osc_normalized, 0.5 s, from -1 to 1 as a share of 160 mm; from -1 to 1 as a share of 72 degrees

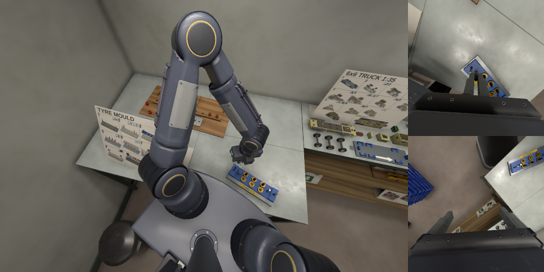R 331 -431 1158, 1 0 -100, 29 96 0, 110. L 311 39 918, 0 1 -100, 71 -70 0, 8. Base. Head 35 61. Camera 25 36 1576, 39 27 -88, 57 -82 0

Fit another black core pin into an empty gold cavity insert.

[-0.001, -0.004, -0.001, 0.000, 0.000, 0.000, -1.00, -0.181, -0.556, -0.245, -0.002, -0.001, -0.083, 1.00, 0.000, 0.000, 0.000, 0.000, 0.000]
